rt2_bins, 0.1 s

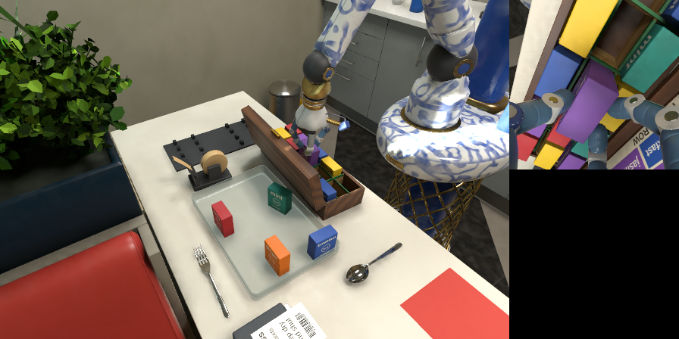R 396 -134 120, -4 -11 -99, 100 -7 -4, 29, tips 0 -29 147, 15 13 145, -15 13 144. Base. Camera 884 427 674, -36 -66 -66, -86 51 -4

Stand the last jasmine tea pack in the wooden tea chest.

0 128 126 123 133 128 128 230 128 128 128 128 128 128 128 128 128 128 128 128
